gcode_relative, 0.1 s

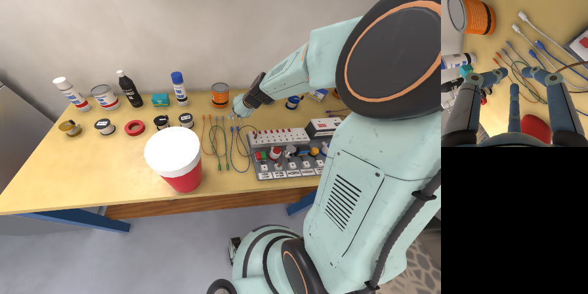R 565 91 162, 51 23 -83, -84 -5 -54, 29, tips 0 -22 147, 20 12 147, -20 11 147. Base. Head -5 55. Camera 40 203 639, 57 -5 -82, -9 -100 0

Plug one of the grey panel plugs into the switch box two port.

G91 G1 X15.4 Y10.1 Z-18.9 A-1.5 B-2.4 C-2.5 S28.6
